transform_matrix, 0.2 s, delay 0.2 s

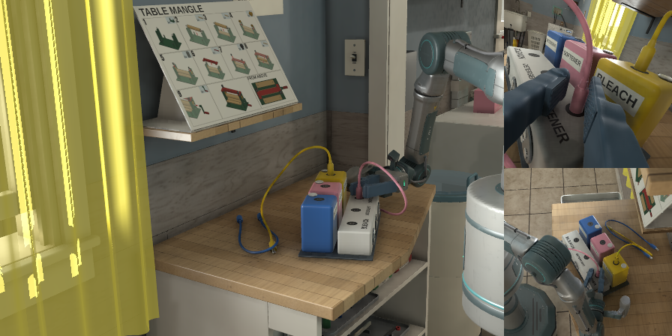R 509 -128 90, 23 97 1, 97 -23 0, 23. Base. Camera -259 1395 596, 57 -78 -25, -82 -58 -4
matrix: -0.002 0.973 0.229 0.509 -0.005 -0.229 0.973 -0.128 1.000 0.001 0.005 0.090; gripper: 0.023
base: 0.000 0.000 0.000

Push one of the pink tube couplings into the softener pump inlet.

matrix: -0.015 0.976 0.219 0.505 0.023 -0.219 0.975 -0.161 1.000 0.020 -0.019 0.098; gripper: 0.021
